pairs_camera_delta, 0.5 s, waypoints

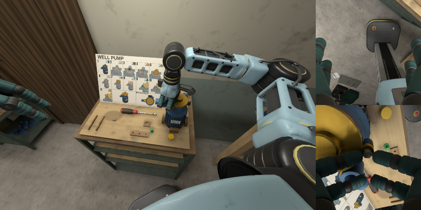R 49 0 510, 0 66 75, -46 67 -58, 10, tips 19 -14 109, 19 12 109, -19 10 108, -19 -10 108. L -305 30 221, 0 66 75, 91 -31 27, 112, tips 19 66 131, 19 -66 131, -19 -66 131, -19 66 131. Base. Head -24 49. Camera 1392, 0 -66 -75

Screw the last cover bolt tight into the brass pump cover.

R: position x=+4 y=+17 z=-14 rotation rx=-0.1 ry=-48.5 rz=-55.6 grip=+2 thumb thumb_x=+0 thumb_y=-1 thumb_z=+0 index index_x=+0 index_y=+2 index_z=+0 middle middle_x=+0 middle_y=+4 middle_z=+2 ring ring_x=+0 ring_y=-3 ring_z=+0 | L: position x=+0 y=+0 z=+0 | base forward=+0 left=+0 turn_left=+0.0
